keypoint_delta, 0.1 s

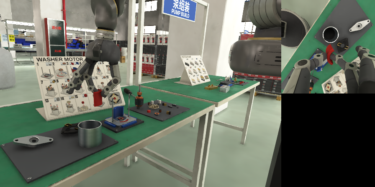R -134 159 648, -9 100 0, -99 -9 9, 4, tips 0 -15 175, 30 95 177, 0 12 178, -30 95 176. Base. Camera 328, 1 24 97, 100 -5 0

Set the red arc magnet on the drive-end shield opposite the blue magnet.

R521504527498500502508501507t500514494i500500500m500479490r500500500 B500500500
